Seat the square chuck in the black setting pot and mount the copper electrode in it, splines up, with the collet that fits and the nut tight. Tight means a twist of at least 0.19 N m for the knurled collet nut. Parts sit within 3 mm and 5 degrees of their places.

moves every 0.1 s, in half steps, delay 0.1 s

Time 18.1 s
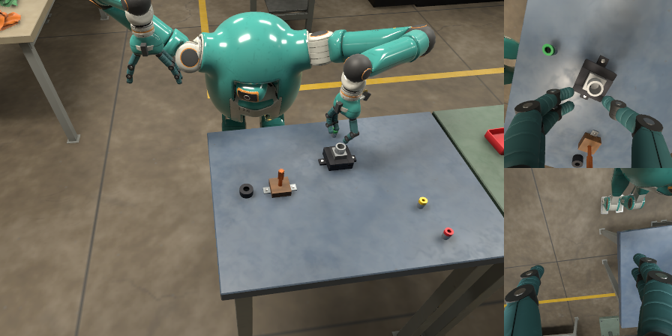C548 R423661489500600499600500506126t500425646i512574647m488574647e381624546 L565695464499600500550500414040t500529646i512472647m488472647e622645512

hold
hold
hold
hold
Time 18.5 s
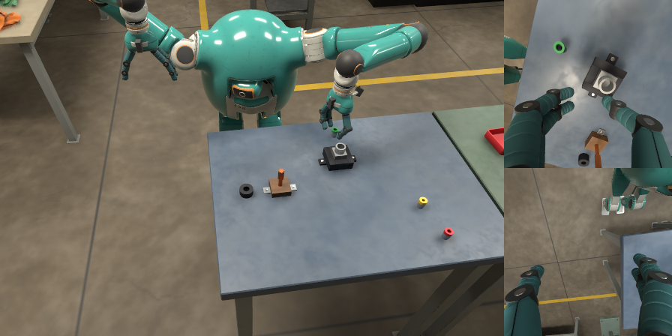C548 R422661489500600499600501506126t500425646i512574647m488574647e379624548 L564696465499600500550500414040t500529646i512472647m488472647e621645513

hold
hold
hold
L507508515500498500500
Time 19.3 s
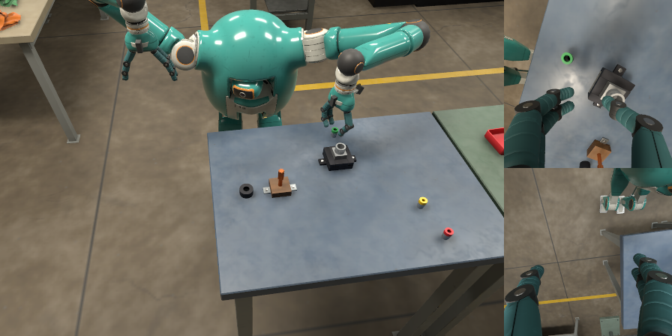C548 R422661490500600499600500506126t500425646i512574647m488574647e379624548 L567701476499600499555500416040t500529646i512472647m488472647e626647522

L523534562502492498500
L518532550502494500500
L513528537502496500500
L508526523
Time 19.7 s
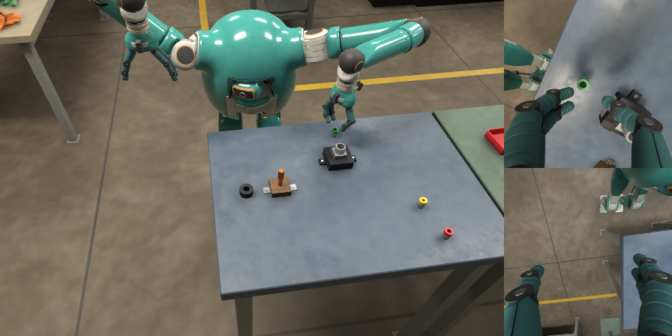C548 R422661490500600499600500506126t500425646i512574647m488574647e379624548 L571707487500600500559500419040t500529646i512472647m488472647e631650532

L505522510500498500500
L502514504
hold
L500500500
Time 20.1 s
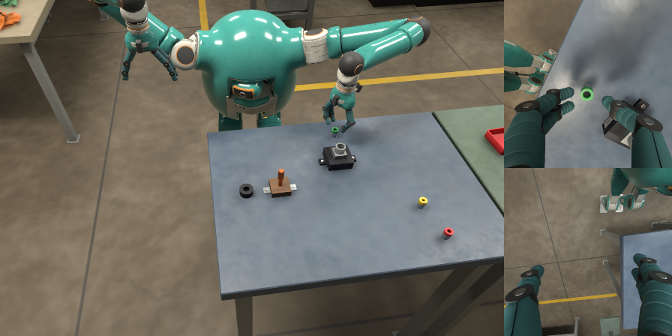C548 R422661490500600499600500506126t500425646i512574647m488574647e379624548 L572711489500600500559500420040t500529646i512472647m488472647e631651534

hold
L500500500t500495500i500504500m500505500
L500508500i500505500m500506500
L500518500t500494500i500505500m500506500
L500522500t500495500i500505500m500506500
L498520500t500495500i500505500m500506500
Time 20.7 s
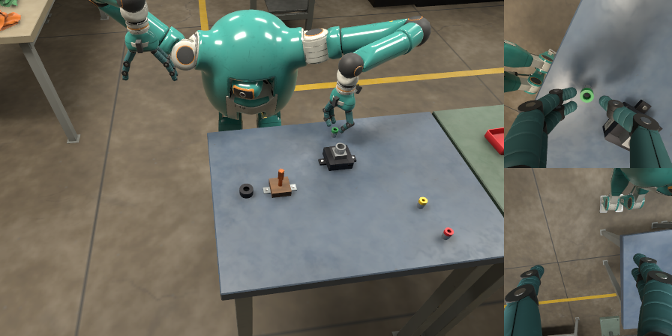C548 R422661490500600499600500506126t500425646i512574647m488574647e379624548 L572713489500600500559500419029t500524646i512477647m488478647e632651533

L498516500t500495500i500505500m500506500
L500512500t500495500i500505500m500506500
Lt500495500i500505500m500506500
Lt500499500i500505500m500503500
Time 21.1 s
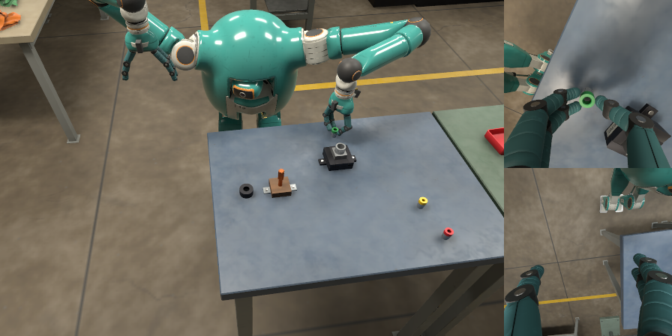C548 R422661490500600499600500506126t500425646i512574647m488574647e379624548 L571716489500600500559500419017t500518646i512482647m488484647e632652533

Li500505500m500501499
Lt500496498i500502499m500505498
Lt500491497i500503498m500507497
Lt500490497i500504498m500508498
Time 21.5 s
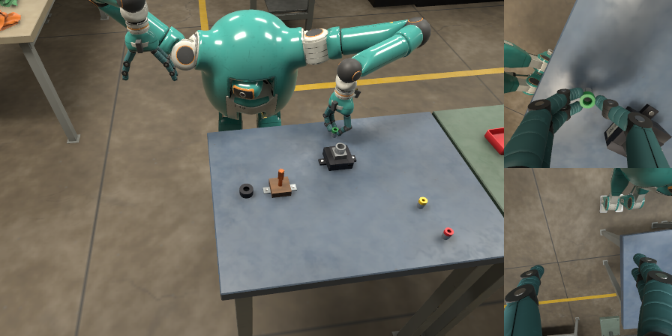C548 R422661490500600499600500506126t500425646i512574647m488574647e379624548 L571716489500600500559500419015t500518646i512485647m488486647e632652533

Lt500491497i500505498
Li500506498
Lm500508497
hold
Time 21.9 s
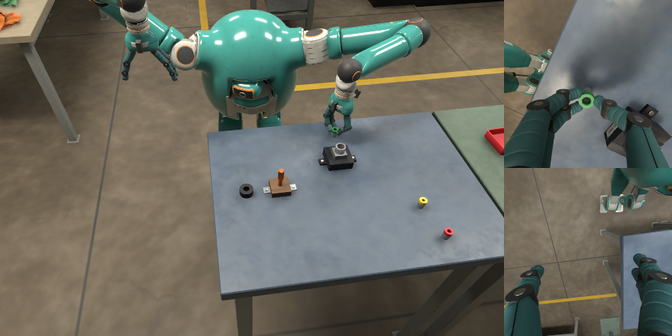C548 R422661490500600499600500506126t500425646i512574647m488574647e379624548 L571716489500600500559500419014t500516645i512485647m488486647e632652533

L500496500
L500480500
L500462498500498500500
L499450494500496500500
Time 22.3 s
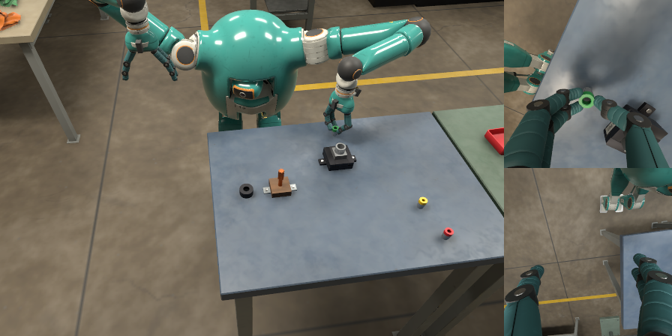C548 R422661490500600499600500506126t500425646i512574647m488574647e379624548 L572712489500600500560500420014t500516646i512485647m488486647e631651533

L499448488
L498452478500496500500t500490497i500507498m500508497
L498458472t500489496i500508497m500509496
L497464464500496500500m500510496e486486473
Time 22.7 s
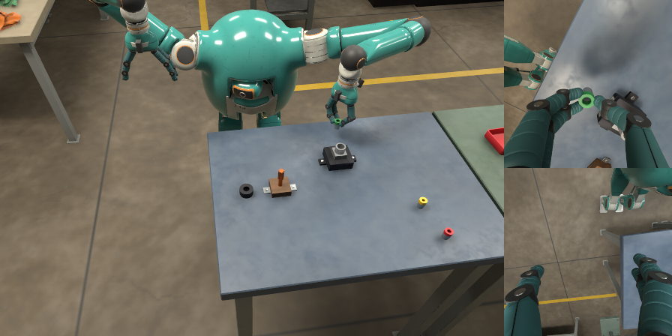C548 R422661490500600499600500506126t500425646i512574647m488574647e379624548 L571702484500600500562500422013t500516646i512485647m488486647e630649530

L498468458500496500500e485484471
L497472448500496500500e481486462
L497476440500496500500e478488456
L496480433500494498500
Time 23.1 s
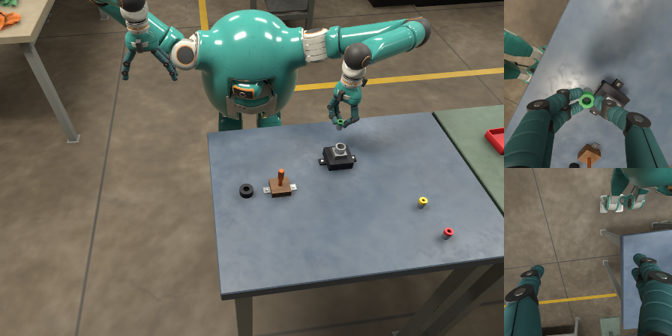C548 R422661490500600499600501506126t500425646i512574647m488574647e379624548 L571695473500600500564500424013t500516646i512485646m488486647e626646523

L496486431500494498500
L495496439500496500500
L498504454
L498514472498498500500
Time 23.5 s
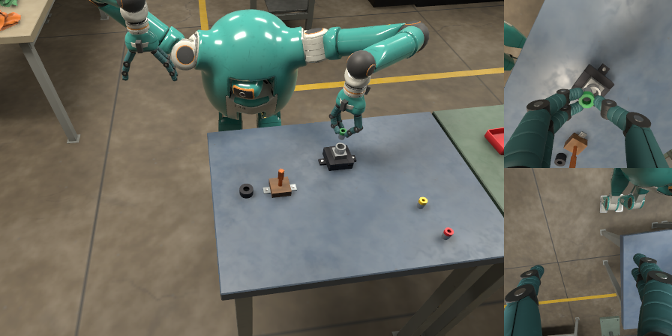C548 R422661490500600499600500506126t500425646i512574647m488574647e379624548 L570694461500600501567501426013t500516646i512485646m488486647e621646513

L499518488
L500512496
hold
L500500500
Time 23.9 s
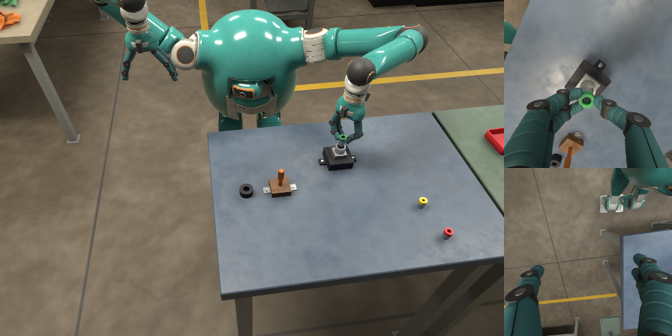C548 R422661490500600499600500506126t500425646i512574647m488574647e379624548 L570697459500600500567500426013t500516646i512485646m488486647e621646512

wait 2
L500504500498500502500
L498508500
L500510500498500502500
L500512500
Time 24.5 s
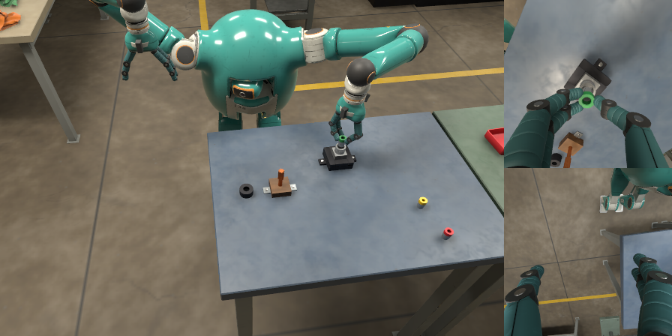C548 R422661490500600499600500506126t500425646i512574647m488574647e379624548 L570698459499600499567500426013t500516646i512485646m488486647e622647513

L500516500
L500520500
L500518500
L500516500
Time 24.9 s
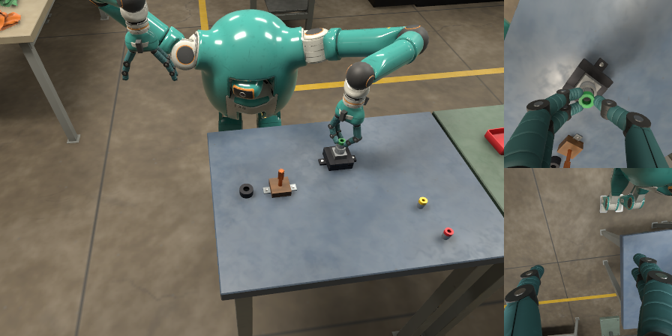C548 R422661490500600499600500506126t500425646i512574647m488574647e379624548 L570701459499600499567500426013t500516646i512485646m488486647e622648513

L500512500
L500508500
hold
hold
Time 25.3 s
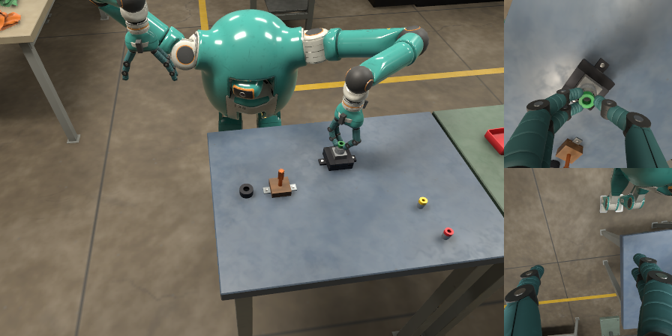C548 R422661490500600499600500506126t500425646i512574647m488574647e379624548 L570703459499600498567500426013t500516646i512485646m488487647e623649513

Lt500494498i500504499m500504499
Lt500499500i500500501m500500501
L500504500t500501500i500498500m500498500
L500504500t500502500i500497500m500497500
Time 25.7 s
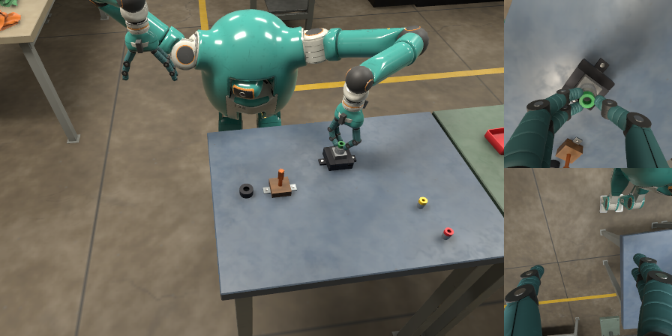C548 R422661490500600499600500506126t500425646i512574647m488574647e379624548 L570703459499600498567500426015t500518646i512485647m488486647e623649513

Lt500503499i500495500m500495500
Lt500506499i500492500m500491500
Li500491500m500490500
Lt500503500i500493501m500491501
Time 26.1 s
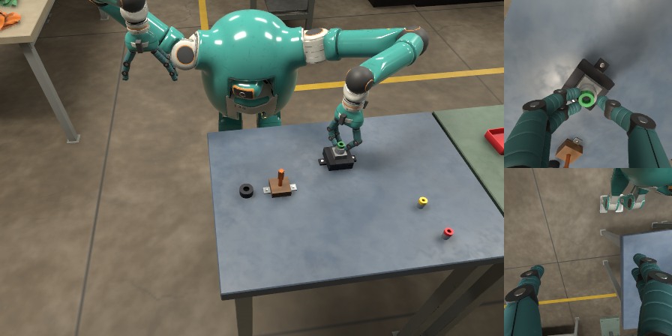C548 R422661490500600499600500506126t500425646i512574647m488574647e379624548 L570704459499600499567500426028t500523646i512478646m488479646e623649513

Li500499500m500498500
Li500501500
Li500502500m500502500
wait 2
L498486498t500503500i500497500m500497500
L494472495
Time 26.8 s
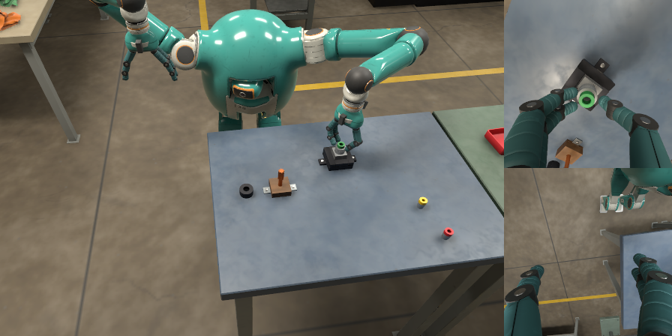C548 R422661490500600499600500506126t500425646i512574647m488574647e379624548 L570703459499600498567500426031t500525646i512477646m488477647e622649513

L479470488e481484482
L462476479e471482467
L441482467e456486448
L425486457502500498500e441486435
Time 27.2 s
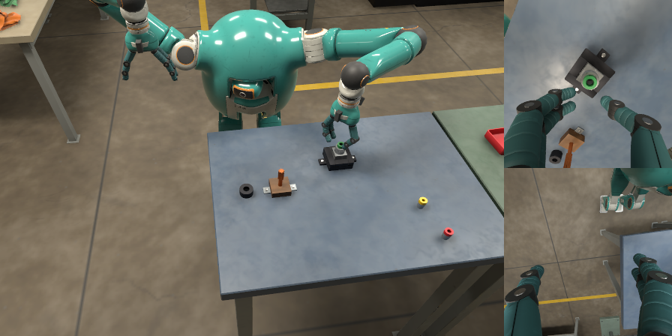C548 R422661490500600499600500506126t500425646i512574647m488574647e379624548 L562697454499600499567500426036t500527646i512474646m488474647e616645506

L418490453
L414490450
L412490450
L412490448
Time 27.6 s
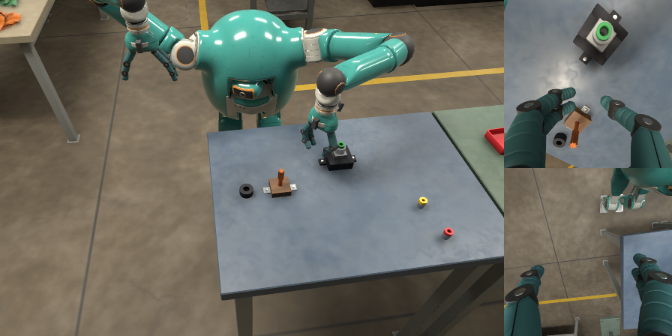C548 R422661490499600499600501506126t500425646i512574647m488574647e379624548 L544695443500600500567500426036t500527646i512474646m488474647e601644491

L414492448500500500500
L416494452
L427498460
L441504467
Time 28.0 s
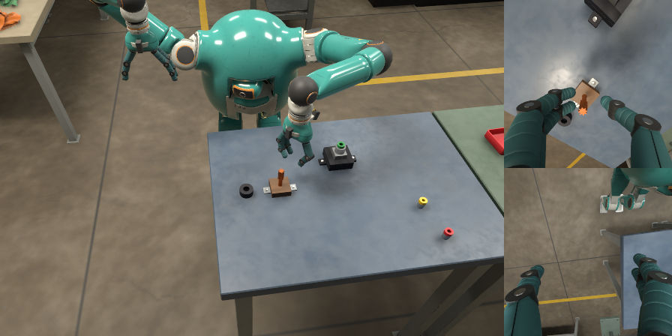C548 R422661490499600499600501506126t500425646i512574647m488574647e379624548 L526694433500600501567500426036t500527646i512474646m488474647e582644481

L464512479
L483518488
L494514495
hold
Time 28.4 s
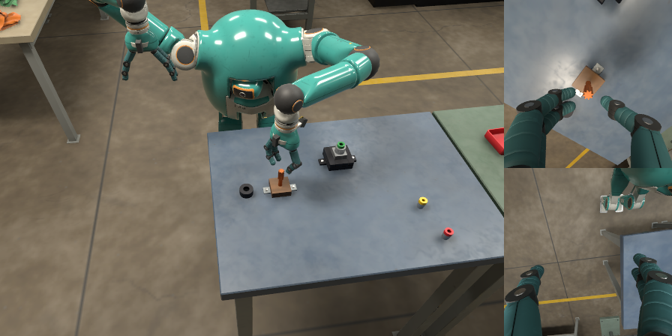C548 R422661490500600499600500506126t500425646i512574647m488574647e379624548 L521696430500600500567500426036t500527646i512474646m488474647e577645479

hold
hold
L502512498t500495500i500504500m500504500
L502524498i500505500m500505500e504504500
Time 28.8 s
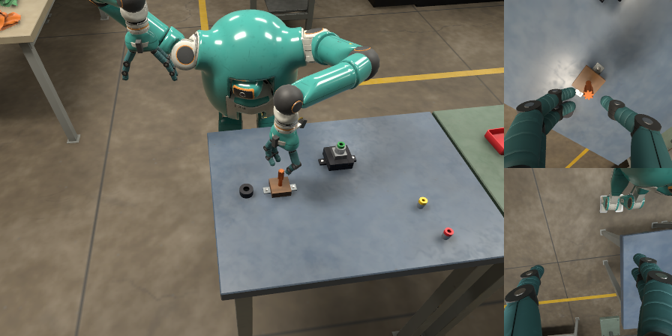C548 R422661490500600499600500506126t500425646i512574647m488574647e379624548 L521697430500600500567500426034t500526646i512475646m488475647e577646479

L502530498t500495500m500505500
L500528498t500495500i500505500m500505500
L500522500t500495500i500505500m500505500
L500516500t500495500i500505500m500505500
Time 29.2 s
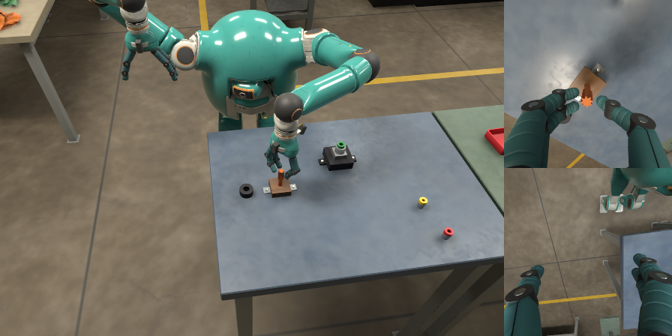C548 R422661490500600499600500506126t500425646i512574647m488574647e379624548 L521703429500600500567500426021t500519646i512481646m488481647e578648478

Lt500495500i500505500m500505500
Lt500495500i500505500m500505500
Lt500495500i500505500m500505500
Lt500495500i500505500m500505500
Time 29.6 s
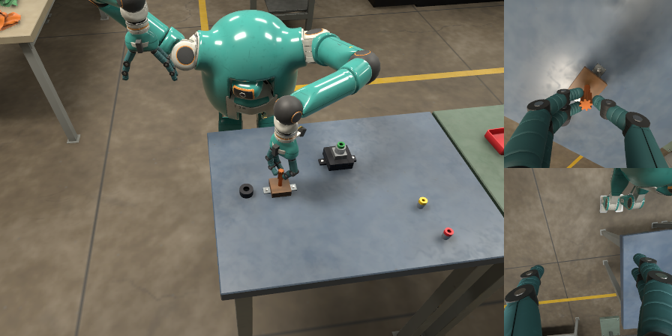C548 R422661490500600499600500506126t500425646i512574647m488574647e379624548 L521704429500600500567500426010t500514646i512487647m488487647e578648478

Lt500499500i500501500m500501500
Lt500495497i500503498m500504498
L500502500t500491495i500506497m500507496
Lt500488495i500508497m500509496
hold
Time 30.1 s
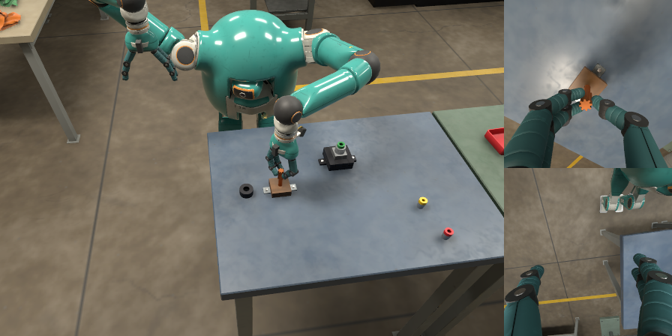C548 R422661490500600499600500506126t500425646i512574647m488574647e379624548 L521704429500600500567500426008t500512645i512488646m488488646e578648478

Lt500490496
L500496500
L500478500
L500456500
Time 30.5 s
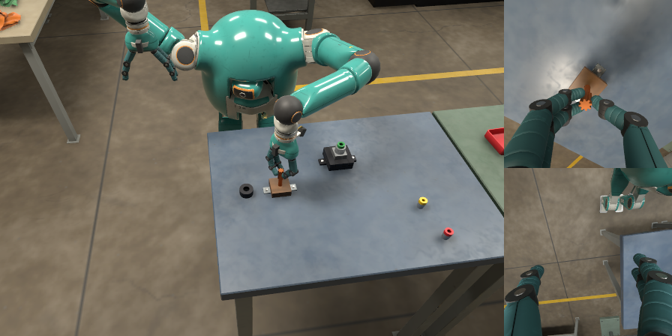C548 R422661490500600499600500506126t500425646i512574647m488574647e379624548 L521703429500600500567500426007t500512645i512488646m488488646e578647478

L508450505
L519456512
L542462524
L561464537
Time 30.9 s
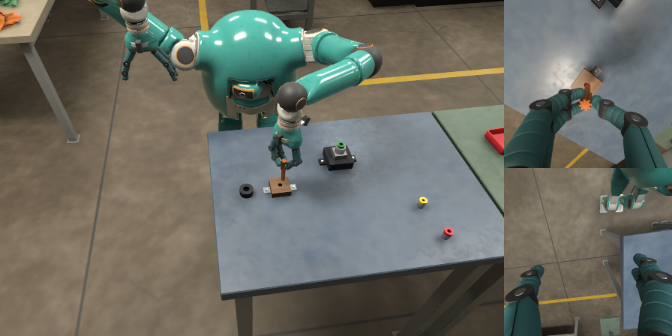C548 R422661490500600499600500506126t500425646i512574647m488574647e379624548 L526693432500600500567500426007t500512645i512488646m488488646e581643481

L580468547
L590472554
L593474556
L593474556e579490563
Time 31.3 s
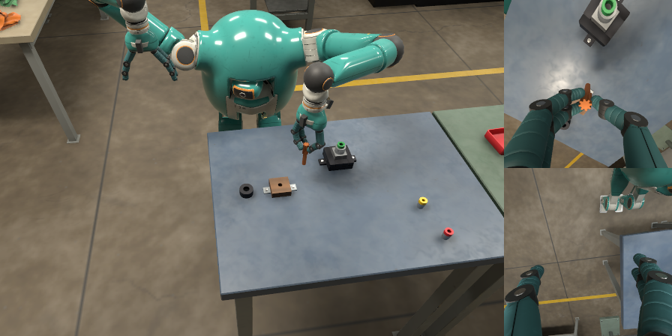C548 R422661490500600499600500506126t500425646i512574647m488574647e379624548 L544687443500600499567500426007t500512645i512488646m488488646e600641492

L594472554
L592474554
L582482549
L569492542
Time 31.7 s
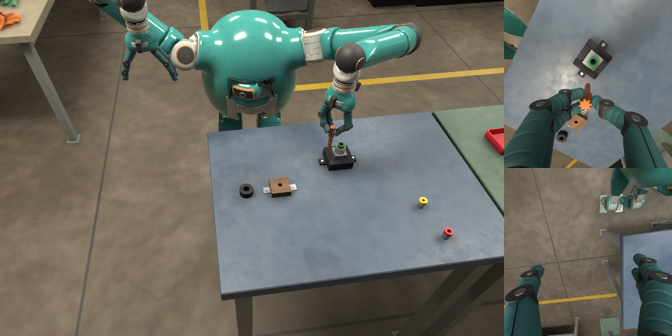C548 R422661490500600499600500506126t500425646i512574647m488574647e379624548 L563682455499600499567500426007t500512645i512488646m488488646e615641507

L546504526
L523512512
L508510505
hold
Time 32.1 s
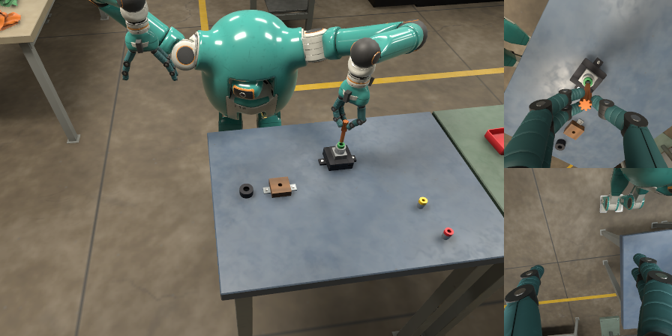C548 R422661490500600499600500506126t500425646i512574647m488574647e379624548 L570683459500600500567500426007t500512645i512488646m488488646e619643512

hold
hold
L502506496504500500500
L503510494506500503500
L502512496
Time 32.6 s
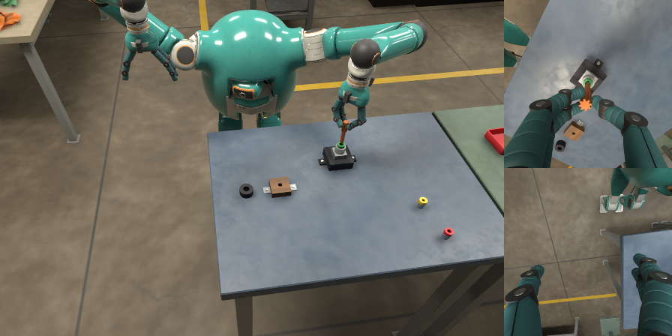C548 R422661490500600499600500506126t500425646i512574647m488574647e379624548 L570684459499600502567502426007t500512645i512488646m488488646e619643511

L500510500502500500500
L500510502
L500510500
L500516500
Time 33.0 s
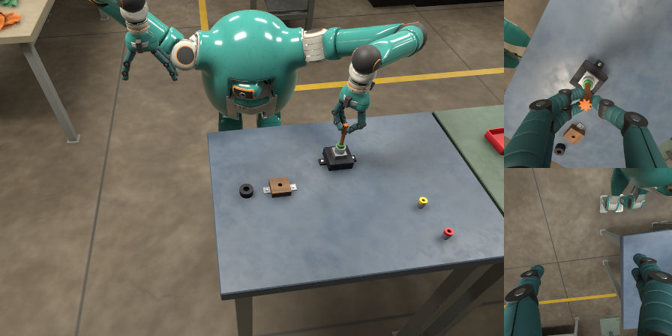C548 R422661490500600499600500506126t500425646i512574647m488574647e379624548 L570687459499600503567503426007t500512645i512488646m488488646e619644511

L500522500
L500524500
L500524500
L500520500
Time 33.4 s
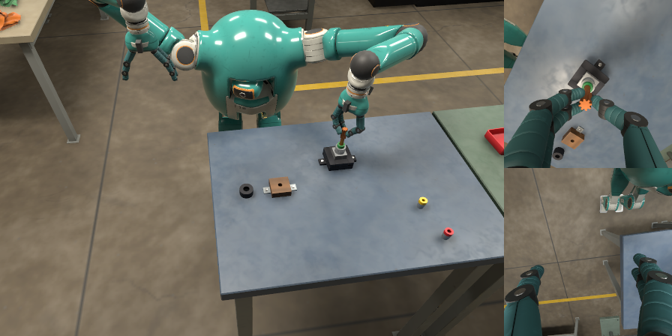C548 R422661490500600499600500506126t500425646i512574647m488574647e379624548 L570691459499600503567503426007t500512645i512488646m488488646e620646511

L500516500
hold
L500502500
hold
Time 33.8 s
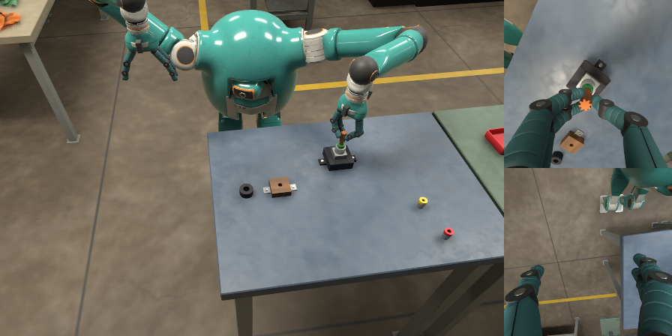C548 R422661490500600499600500506126t500425646i512574647m488574647e379624548 L570694459499600503567503426007t500512645i512488646m488488646e620646511

hold
Lt500495498i500504498m500504498
Lt500501500i500501500m500501500
Lt500502500i500498500m500499500
L500502500t500502500i500497500m500497500
Lt500503500i500496500m500496500
Lt500506500i500494500m500493500
Lm500495500
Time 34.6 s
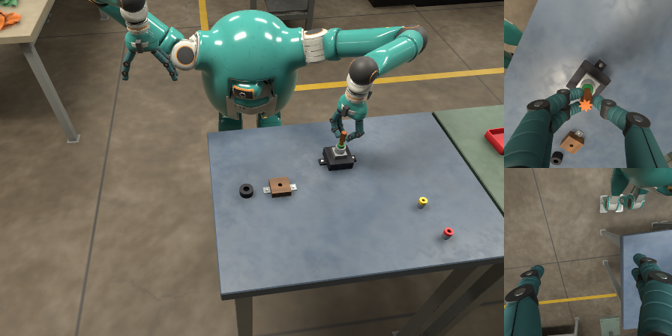C548 R422661490500600499600500506126t500425646i512574647m488574647e379624548 L570694459499600503567503426015t500516645i512484646m488484646e620646511

hold
hold
Lt500501500
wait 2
L498486500500502500500t500509500i500492500m500492500e496488502
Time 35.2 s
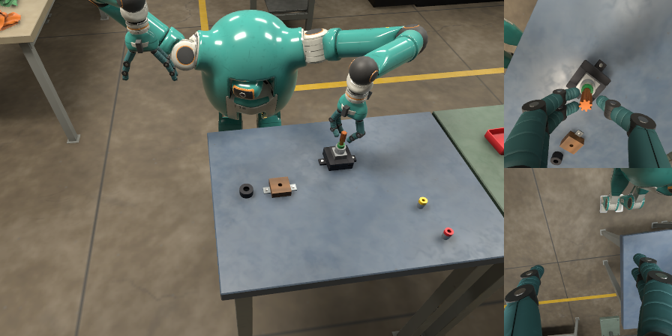C548 R422661490500600499600500506126t500425646i512574647m488574647e379624548 L570694459499600503567503426024t500521645i512480646m488480646e620646511

L492474497500504500500t500517500i500483500m500483500
L473478488500506500500t500516500i500484500m500484500
L452494480500510500500i500489500m500489500
L430508470498514500500
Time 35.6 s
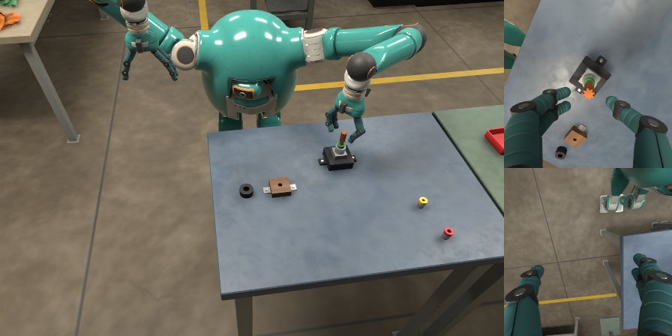C548 R422661490500600499600500506126t500425646i512574647m488574647e379624548 L565691456499600503564503423056t500538646i512464647m488464647e616644507

L415518464498516500500
L407524462498518500500
L407526460498518502500
L409526460498518502500e429500444
